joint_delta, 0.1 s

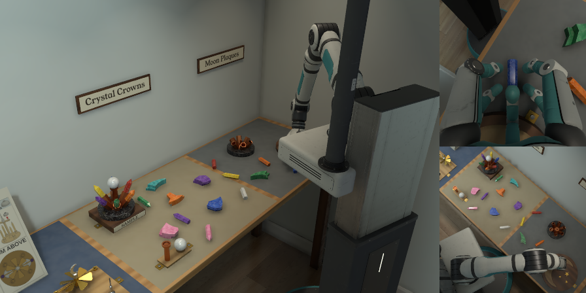R joints 23 60 97 10 52 -28, 441 -125 830, -39 32 -86, 91 1 -41, 44, tips 0 -41 147, 38 -12 147, 17 23 147, 12 -17 103, -27 -9 147. Torso joints 798. Camera -797 1010 1776, 76 -45 -47, -51 -86 1

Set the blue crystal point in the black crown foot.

R499509496501494499499t500500501i500500500m500500500r500500501l500500500
